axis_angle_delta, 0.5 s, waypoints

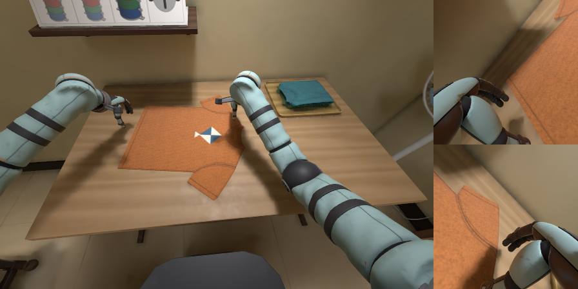R 680 -129 833, 0 -1 -100, 99 -12 0, 60, tips 13 3 105, 18 75 105, 3 76 105. L 639 278 861, -1 0 -100, -100 9 1, 60, tips 13 -3 104, 18 -75 105, 4 -76 105. Base. Head -5 42. Camera 181 -6 1292, 59 -7 -81, -9 -100 2

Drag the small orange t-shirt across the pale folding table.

right position: 0.0 0.0 -1.3; rotation: 0.99 0.09 -0.11 0.1; gripper: 6.0; thumb: 0.0 0.0 -0.1; index: 0.0 0.0 0.0; middle: 0.0 0.0 0.0
left position: 8.8 -2.9 -3.9; rotation: 0.12 -0.22 -0.97 2.0; gripper: 6.0; thumb: 0.0 -0.1 0.0; middle: 0.0 0.0 0.0
